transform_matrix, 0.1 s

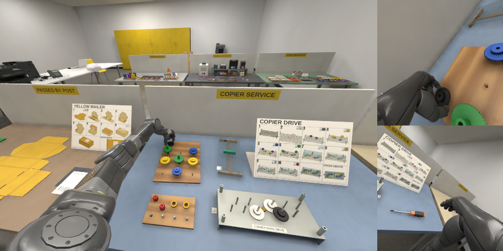R 406 -412 222, 42 2 -91, 91 5 42, 96, tips 15 -12 123, 21 106 124, 4 106 125, -13 107 122, -28 104 102. L 566 607 27, 0 0 -100, -100 -9 0, 26, tips 15 -18 124, 16 -74 125, 6 -44 68, -10 -40 60, -21 -40 54. Base. Head 38 30. Camera 82 56 608, 66 53 -53, 62 -79 -2
right matrix: -0.050 0.906 0.420 0.406 0.999 0.045 0.020 -0.412 -0.001 0.421 -0.907 0.222; gripper: 0.096; thumb: 0.015 -0.012 0.123; index: 0.021 0.106 0.124; middle: 0.004 0.106 0.125; ring: -0.013 0.107 0.122; little: -0.028 0.104 0.102
left matrix: 0.093 -0.996 -0.004 0.566 -0.996 -0.093 -0.002 0.607 0.002 0.004 -1.000 0.027; gripper: 0.026; thumb: 0.015 -0.018 0.124; index: 0.016 -0.074 0.125; middle: 0.006 -0.044 0.068; ring: -0.010 -0.040 0.060; little: -0.021 -0.040 0.054
base: 0.000 0.000 0.000
head: 0.663 0.522

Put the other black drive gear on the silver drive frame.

right matrix: -0.050 0.906 0.420 0.406 0.999 0.045 0.021 -0.412 0.000 0.420 -0.907 0.222
left matrix: 0.093 -0.996 -0.004 0.567 -0.996 -0.093 -0.003 0.607 0.002 0.004 -1.000 0.031; gripper: 0.011; thumb: 0.016 -0.034 0.121; index: 0.017 -0.059 0.122; middle: 0.006 -0.044 0.066; ring: -0.010 -0.041 0.057; little: -0.021 -0.040 0.053
